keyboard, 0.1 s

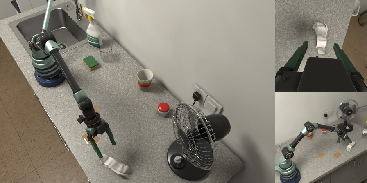R -125 973 427, 33 84 -44, -61 -17 -78, 74. Camera 1081, 1 79 61, 100 -1 0

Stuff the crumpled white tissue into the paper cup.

> d4 f13 s5
